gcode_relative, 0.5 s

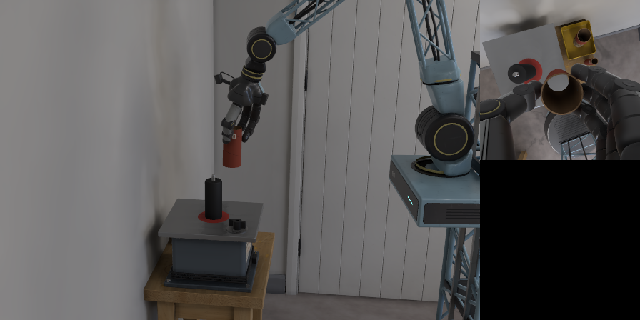R 645 -88 402, 27 -14 -95, -42 -91 1, 49, tips 0 -36 175, 30 23 178, 0 36 179, -30 24 178. Camera 627 1778 952, 0 -95 -32, -100 0 1

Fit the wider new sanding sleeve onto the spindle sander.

G91 G1 X46.8 Y80.6 Z-3.8 A-0.2 B-0.2 C15.2 S34.9
